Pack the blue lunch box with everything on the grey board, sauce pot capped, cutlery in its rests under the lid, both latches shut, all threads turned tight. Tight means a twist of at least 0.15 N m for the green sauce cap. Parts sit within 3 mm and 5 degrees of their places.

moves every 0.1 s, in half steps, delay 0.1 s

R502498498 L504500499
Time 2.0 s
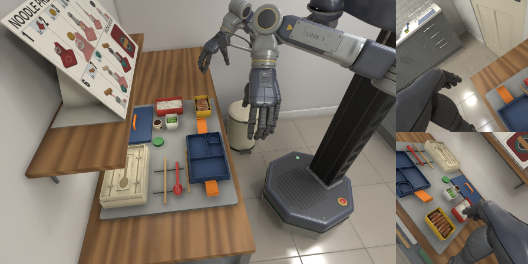C546 R514632471500600500410500456096t515488623i521606624m504606625r487607622l472604602e572633529 L530610363488599506497493600096t515512623i521394624m504394625r487393622l472396602e603570349

L506512499500506500500
L508532501498516498500
L510554502499524496500
L512572502497532495500
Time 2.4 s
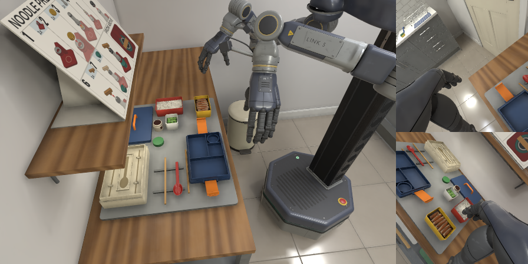C546 R514632471500600500410500456096t515488623i521606624m504606625r487607622l472604602e572633529 L531615363489599506505494600096t515512623i521394624m504394625r487393622l472396602e604571347

L514580502495536495500e513530468
L514582502497536495500e513526472
R504498501 L514580504497536495500
L514580504495536495500
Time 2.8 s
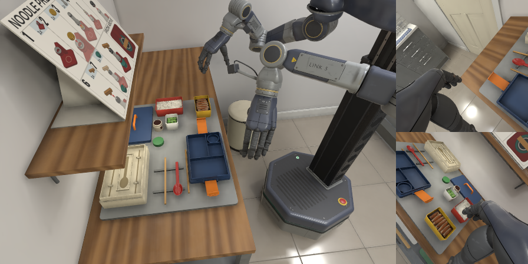C546 R514632471500600500410500456096t515488623i521606624m504606625r487607622l472604602e571633529 L533633364495600505531496595096t515512623i521394624m504394625r487393622l472396602e606578340

L514580504495536495500
L514580502494536497500e511532480
L514570502494530497500e508526485
L512552502496524497500e508522487
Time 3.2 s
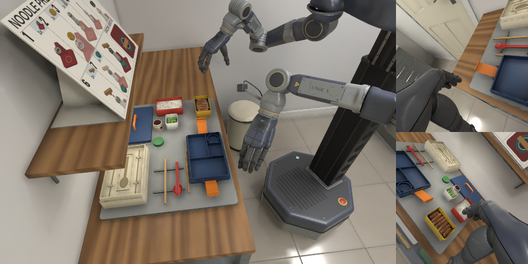C546 R514633471500600500410500456096t515488623i521606624m504606625r487607622l472604602e572633529 L536651365499600502556499583096t515512623i521394624m504394625r487393622l472396602e609585334

L508530501498516500500e503514494
L504512501
hold
hold
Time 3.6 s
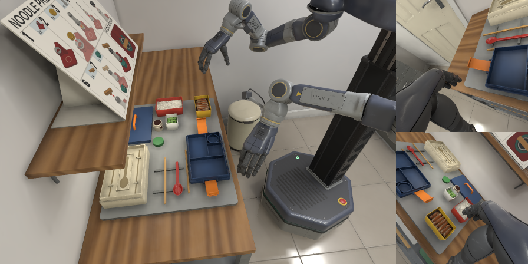C546 R514632471500600500410500456096t515488623i521606624m504606625r487607622l472604602e572633529 L537657365500600500564500577096t515512623i521394624m504394625r487393622l472396602e610588333

hold
hold
hold
L505496497
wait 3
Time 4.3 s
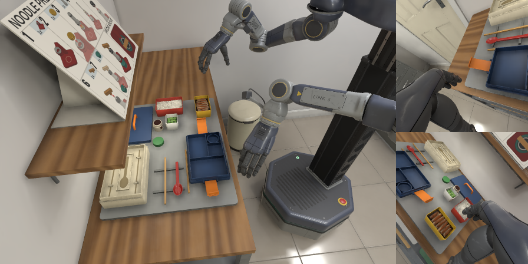C546 R514632471500600500410500456096t515488623i521606624m504606625r487607622l472604602e572633529 L537656365500600500563500577096t515512623i521394624m504394625r487393622l472396602e610588332

B503501497
B511504490
B522508480
B532511471
B540513463
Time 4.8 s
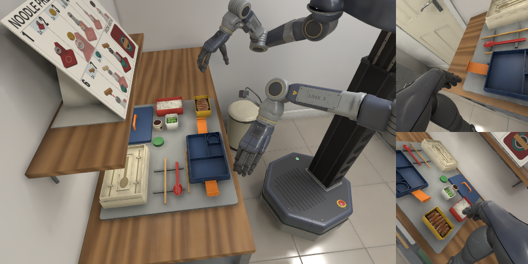C546 R512632473500600500409500459096t515488623i521606624m504606625r487607622l472604602e571633528 L532656366500600500566500575096t515512623i521394624m504394625r487393622l472396602e603588330

B547515457
B551516453
B552516452
B551516452
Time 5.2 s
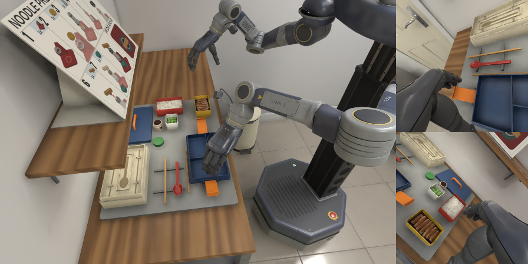C546 R501633476500600500404500471096t515488623i521606624m504606625r487607622l472604602e567633524 L507656367500600500575500566096t515512623i521394624m504394625r487393622l472396602e574588324

B549515455
B544514460
B536512466
B527509474
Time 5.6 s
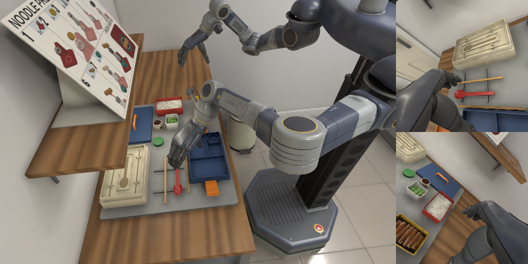C546 R490633482500600500401500485096t515488623i521606624m504606625r487607622l472604602e563633521 L481657374500600500583499556096t515512623i521394624m504394625r487393622l472396602e542588321

B517505484
hold
hold
hold
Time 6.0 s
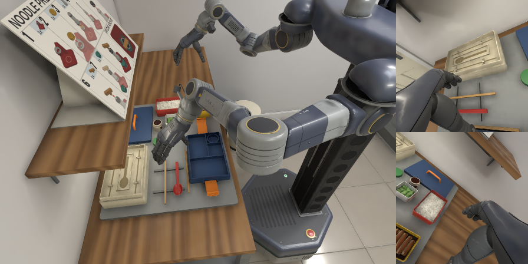C546 R486633485500600500400500490096t515488623i521606624m504606625r487607622l472604602e561633520 L471657378501600500586499551096t515512623i521394624m504394625r487393622l472396602e529588322

hold
hold
hold
hold
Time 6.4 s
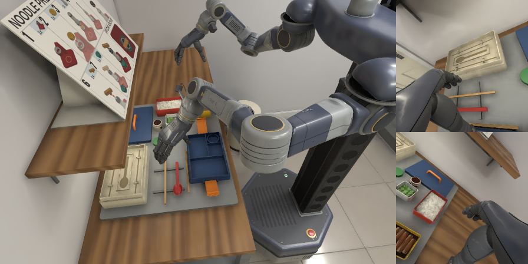C546 R487632486500600500401500490096t515488623i521606624m504606625r487607622l472604602e561633520 L472656378500600500586500551096t515512623i521394624m504394625r487393622l472396602e529588322

hold
hold
hold
hold
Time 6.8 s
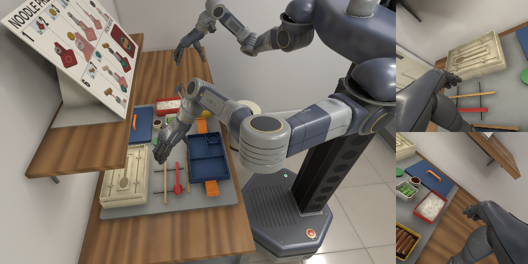C546 R487632486500600500401500490096t515488623i521606624m504606625r487607622l472604602e561633520 L472656378500600500586500551096t515512623i521394624m504394625r487393622l472396602e529588322

Ri499500500m500493500r500499500
Ri497500500m500467494r500480501l501492504
Ri495500500m501444473r501448487l503463506
Ri495500500m502448456r502437457l507439486
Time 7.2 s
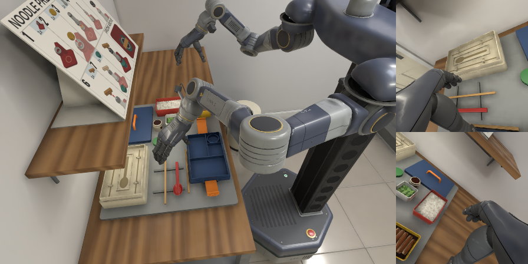C546 R487632485500600500401500490093t515488623i519606624m504586623r487595623l472600605e561633520 L472656378500600500586500551096t515512623i521394624m504394625r487393622l472396602e529588322

Rm501470460r502456447l507444457
Rr502484459l505472452
Rr501498486l501496470
Rm501499494r500500498l500501493
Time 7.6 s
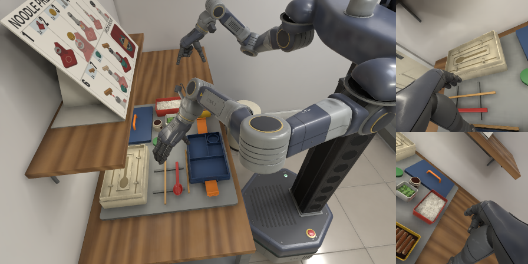C546 R487632486500600500401500490072t515488623i515605624m506544579r490540570l479538565e561633520 L472656378500600500586500551096t515512623i521394624m504394625r487393622l472396602e529588322

Rm501500495r500500498l500500498
Rr500501496l500500498
Rm500500499l500500498
Rr500500498
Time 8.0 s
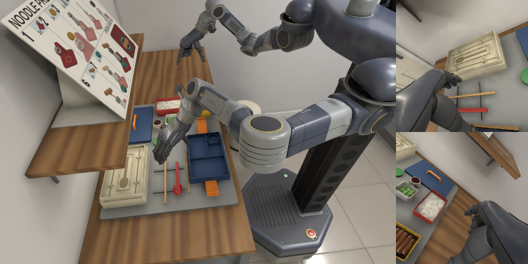C546 R487632486500600500401500490072t515488623i515605624m507544574r490540567l479539560e561633520 L472656378500600500586500551096t515512623i521394624m504394625r487393622l472396602e529588322

hold
hold
R492506485504488501500t500501501i500495502
R483516467510476502500t500508502i500487503m500500499r500500499l500500499
R473526453514466504500t500503501i500493501m500501500r500500501l500501500
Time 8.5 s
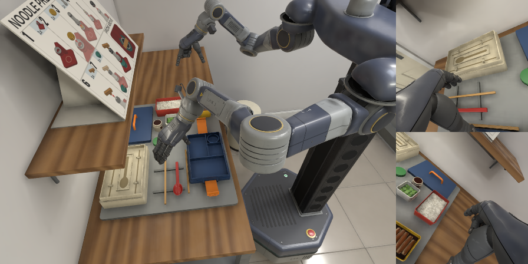C546 R485634483500600502401500484070t515488623i515603625m506543574r490540566l479539560e560633520 L472656378500600500586500551096t515512623i521394624m504394625r487393622l472396602e529588322

R468530444515460504500t500508501i500495500m500501500r500500501
R467532442517456507500t500504500i500498499m500500501r500500501
R469534442517454509500t500507500i500496500
R469534442515456510500t500509500i500495500r500500499l500499500e478502486
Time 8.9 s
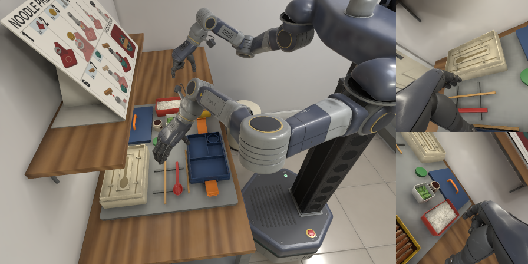C546 R477641472494599513411500454058t515497625i515594625m506544575r490540567l479540560e554634516 L472656378500600500586500551096t515512623i521394624m504394625r487393622l472396602e529588322

R468532444514456512500t500511500i500491500
R468532444512456512500t500511500i500490500
R468532444512456514500t500503500i500495500
R468532444512454516500t500503500i500497500
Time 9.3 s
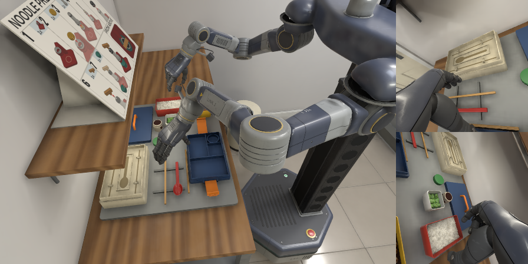C546 R469648460480596519432500427041t515508625i515584625m506544575r490540566l478539560e550635513 L472656378500600500586500551096t515512623i521394624m504394625r487393622l472396602e529588322

R468534444510454516500t500502500i500496500m500500499
R468534446508456515500t501512499i501486499m500500497r500500498l501501498
R470532447507456517500t500501500i500499500m500500499r500500501l501500500
R470532447505454519500t499500500r500500501
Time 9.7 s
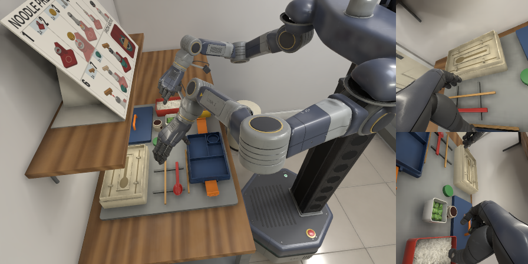C546 R461656448462591516460500408030t516514624i516576625m506544573r490540565l479539559e545637508 L472656378500600500586500551096t515512623i521394624m504394625r487393622l472396602e529588322

R468534448503454519500t499496500r500500501l500500501e479502476
R467534450503456519500m500500501
R469532453501458518500
R476526460500466514500
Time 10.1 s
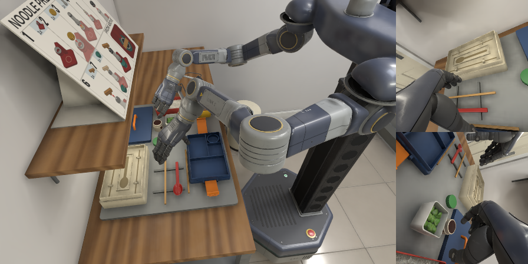C546 R453663436447585503494500400036t515512624i515581625m506544574r490540566l479539560e541638503 L472656378500600500586500551096t515512623i521394624m504394625r487393622l472396602e529588322

R482516471500474512500i500501500
R492508485
R501502496500496502500
R502498500
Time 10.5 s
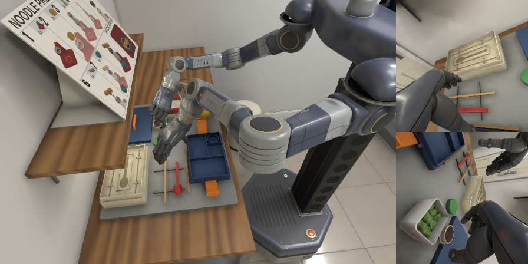C546 R449667430442581494509500400036t515511624i515582625m506544574r490540566l479539560e538639498 L472656378500600500586500551096t515512623i521394624m504394625r487393622l472396602e529588322

hold
R502498500
hold
R504498501
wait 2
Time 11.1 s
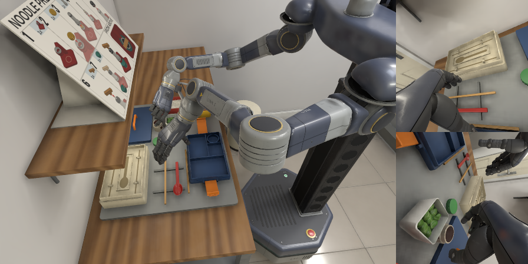C546 R449667431442581494510500400037t515511624i515582625m506544574r490540566l479539560e538639498 L472656378500600500586500551096t515512623i521394624m504394625r487393622l472396602e529588322

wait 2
Li501500500r500508501l500501501
Li502500500m501500500r500538496l502520507
Lm502500500r502563471l505552499
Li502500500r502555450l507563472
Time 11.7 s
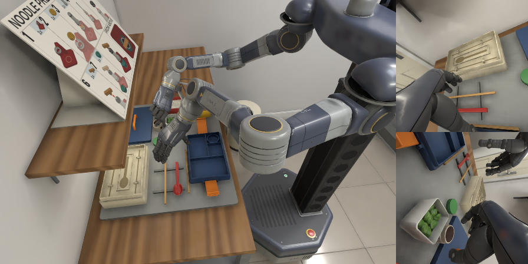C546 R449667431442581494510500400037t515511624i515582625m506544574r490540566l479539560e538639498 L472656378500600500586500551096t515512623i522395624m504394625r487417621l473407607e529588322

Lr502529451l505543452
Lr501506471
Ll500500480
Lr501499497
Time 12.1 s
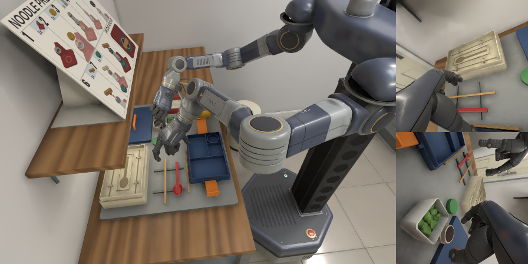C546 R449667431442581494510500400037t515511624i515582625m506544574r490540566l479539560e538639498 L472656378500600500586500551096t515512623i524395624m506394625r490460568l478461563e529588322

R502504500 Lr500500498l501500498
R502518500
R502526500t500502500i500498500
R502526500t500507500i500493500m500500499r500500499l500500499
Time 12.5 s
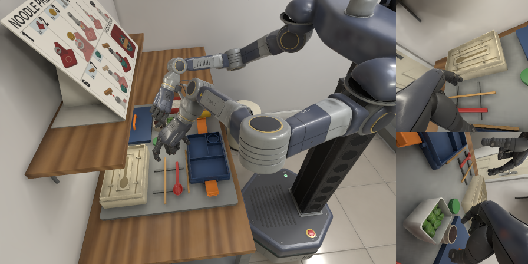C546 R449670431442581494510500400037t515511624i515582625m506544574r490540566l479539560e538640498 L472656378500600500586500551096t515512623i524395624m506394625r490460566l479461560e529588322

R504520501t500502500i500498500m499500500r500501500l501500500
Rt500508499i500493499m500500499r500500499l500500499
Rt500498500i500502500m500500501r500500501l500500501
Rt500502500i500496500
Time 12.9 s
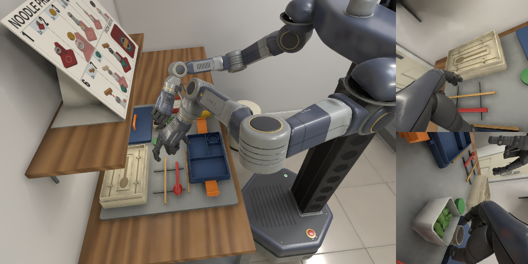C546 R449673431442581494510500400028t515517624i515576625m506544574r490540566l479539559e540642497 L472656378500600500586500551096t515512623i524395624m506394625r490460566l479461560e529588322

Rt500509500i500490500
Rt500511500
R502498498t500501500i500499500
Rt501503499i501496499m500500499r500500498l500500499
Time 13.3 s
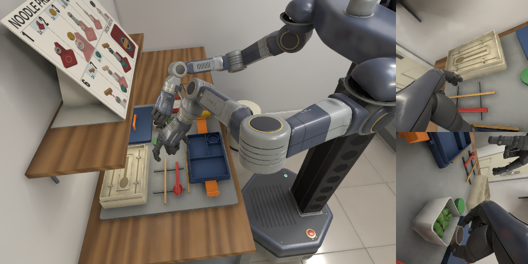C546 R449673431442581494510500400021t515522625i515571626m506543575r490540567l479539560e540642497 L472656378500600500586500551096t515512623i524395624m506394625r490460566l479461560e529588322

Rt501509498i501490498m500500497r500500497l501500497
Rt501513497i501487497
Rm500500497r500500497
Rt501515497i502487497m500500497r500500497l501500497
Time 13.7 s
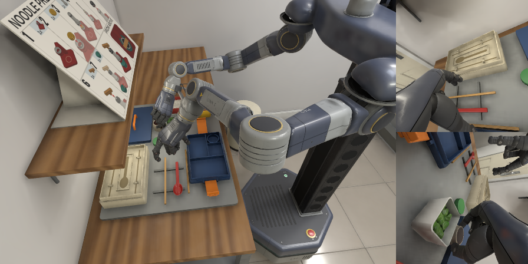C546 R449673431442581494510500400019t515522624i515570625m506544572r490540564l479539557e539642497 L472656378500600500586500551096t515512623i524395624m506394625r490460566l479461560e529588322

Rm500500497
Rm500500497r500500497
R502494500i501486497m500500497r500500497l500500498 Lt500496501i500504501m500504500
R502472498 Lt500495502i500505502m500503501
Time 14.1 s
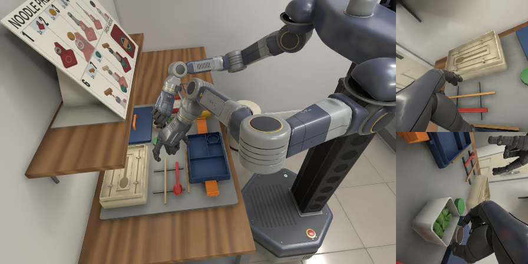C546 R449673431442581494510500400019t515523624i516570625m506544568r491540561l479539555e540642497 L472656378500600500586500551096t515512623i524395624m506394625r490460566l479461560e529588322

R504446499500498500500t501513497m500500497r500501497l500500498e484474512 Lt500485504i499510503m500508501r500499498l500500498
R519424493500494500500e483466518 Lt500494501i500505500m500505500r500499500l500500499
R539414486500490500500m500500497l500501498e489470518 Li500506499m500507499l500500501
R567434476500484500500e503486517 Li500504498m500503499r500500501l500500501
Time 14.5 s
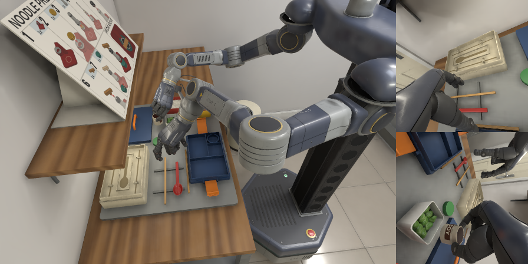C546 R452660430442581492513500401019t515523624i515570625m506544565r491541558l479539553e537638500 L472656378500600500586500551084t515502626i523404627m506401626r490460565l479461559e529588322

R590464472500478500500m500501498r499501499e520504517 Lt500497499i500503499m500507500
R598486467500476500500e526516512 Lt500494499i500505500
R601496463500474500500r499501499l500501499e527520508 Lt500494499i500506500m500509500
R603500464500474500500e525520506 Lt500491499i500506500m501505500
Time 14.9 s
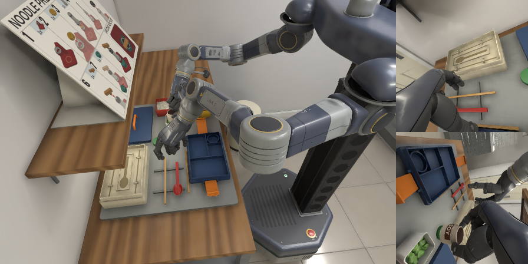C546 R471653423444581483529500404019t515523624i515570625m506545563r490541557l479540551e541637504 L472656378500600500586500551075t515498625i523409625m506408626r490460566l478461560e529588322

R603502464500474498500e524520504 Lt500497500i500505500m501505500
R601502465500474498500r500502499l500501500e520518501 Lt500496500m500504500
R601504465500474500500e520518499 Lt500495500i500504500
R596518467500476500500e525524496 Lt500485499i500508500m500507499r500500497l501500497
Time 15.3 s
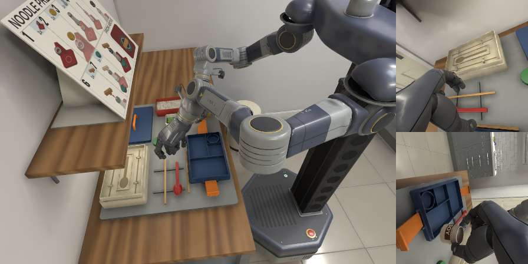C546 R493654415448581473547500412019t515523624i515570625m506545563r490543556l478542551e547642505 L472656378500600500586500551063t515493625i523415625m506415625r490460566l478461560e529588322

R584534471500478498500e530528493 Lt500498500i500502500m500502500r500501500l501500500
R554544480500486498500 Lt500503500i500498500m500499500r500500501
R524544492500494500500
R507528497
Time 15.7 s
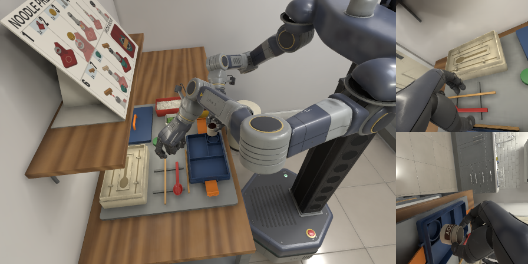C546 R509661410452581466558500419019t515523624i515570625m506545563r490543555l478542551e554648504 L472656378500600500586500551056t515489624i523417625m506417625r490460566l479461559e529588322

hold
hold
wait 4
L504500501
hold
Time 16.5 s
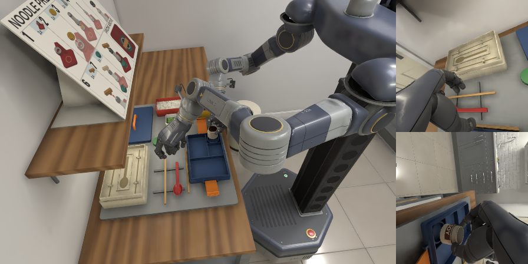C546 R509664410452581466558500419019t515523624i515570625m506545563r490543555l478542551e556650503 L472656378500600500586500551060t515491624i523416625m506416625r490460566l479461560e529588322

L502498500
hold
R502502500
R504518501498500500500
R504534501
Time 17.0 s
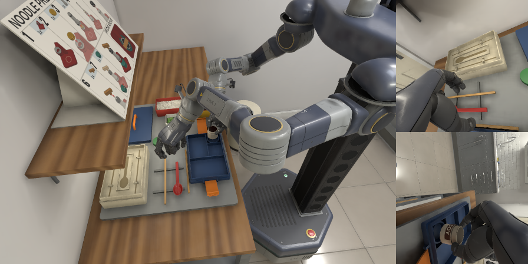C546 R509665410452581466559500419019t515523624i515570625m506545563r490543555l478542551e556650503 L472656378500600500586500551060t515491624i523416625m506416625r490460566l479461560e529588322

R502534500498500500500
R502526500
R502514500
hold
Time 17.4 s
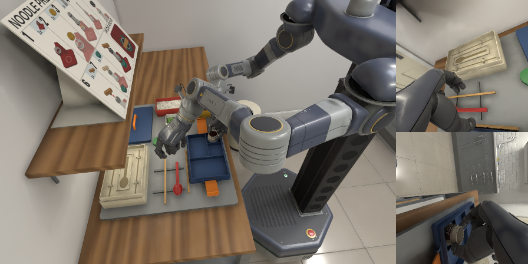C546 R509671410453581465559499419019t515523624i515570625m506545563r490543555l478542551e561653502 L472656378500600500586500551060t515491624i523416625m506416625r490460566l479461560e529588322

hold
Rt500507499i501493499 L489504520
R500498500t501500500i501500500 L473510544
R500498500t500498500i500502500 L457512564
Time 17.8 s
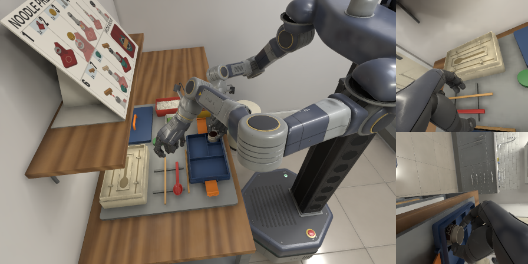C546 R509671410453581465559499419020t515523624i515570625m506545563r490543555l478542551e562654502 L470657381500600500586500551060t515491624i523416625m506416625r490460566l479461560e528589324

R502496500t500497500i500503500 L449514577e472520587
Rt500496500i500503500 L448516583e476518597
R502494498500502500500t500493500i500507500m500499503r500499502l500499501 L449520581e481526604
R502482500503506496500i500507500m500500506r500496504l501497503 L452532573e490536604
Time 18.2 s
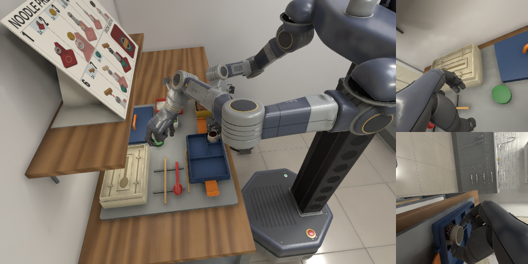C546 R509671410453581465558499419025t515519624i516574626m506545563r490543555l478542551e561654502 L458661398501600500586499551060t515491624i523416625m506416625r490460566l479461560e522593342

R502470502508514489500m500500506r500499505l500499504 L457546564e501542593
R499472506511524480500t500498500m500500506r500499503l501498504 L474550538e503538567
R496478510514532474500m500500505r500500506l501499506 L490546515
R496484510515536472500m500499505 L498526500
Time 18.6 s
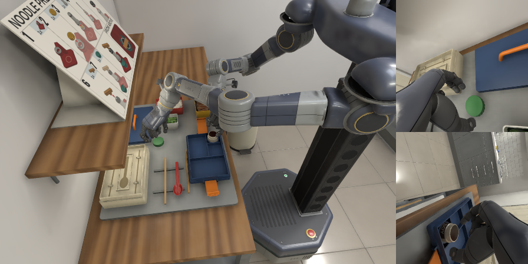C546 R508666412458588477546498411033t515514624i515580626m506544570r490541560l478540555e556650503 L451671409501600500586499551060t515491624i523416625m506416625r490460566l479461560e522601362

R496488512513536470500r500499505 L502506498
R496488514509536467500r500500502e471478502
R496490514507538467500
R496490514505538466500
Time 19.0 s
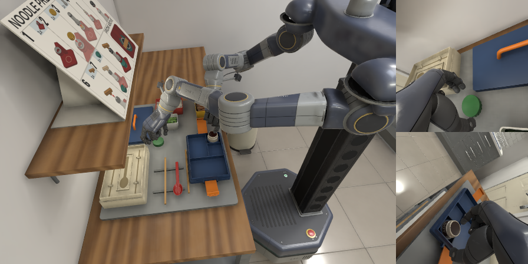C546 R508664415477597494520499402033t515513624i515580626m506543574r490540566l479539559e549646503 L450673410500600500586500551060t515491624i523416625m506416625r490460566l479461560e522603363

R496490514503536466500
R496490515501536466500
R496492515499536467500
R495492517495536467500
